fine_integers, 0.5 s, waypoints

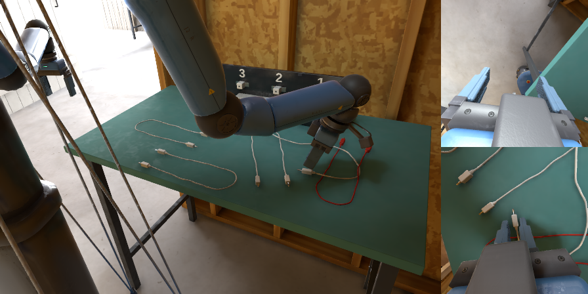R 322 -510 45, 9 33 -94, 97 -26 0, 22. L 557 407 131, 0 0 -100, 0 -100 0, 94. Base. Camera -411 -448 546, 82 21 -53, 21 -98 -7
32237,-50958,4542,-23018,-17653,-4085,2170,55710,40724,13130,-31415,0,7,9400,0,0,0

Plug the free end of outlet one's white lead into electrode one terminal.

32304,-50910,1881,-23081,-17586,-4085,2170,55721,40732,13123,-31416,-1,5,9400,-8,2,0
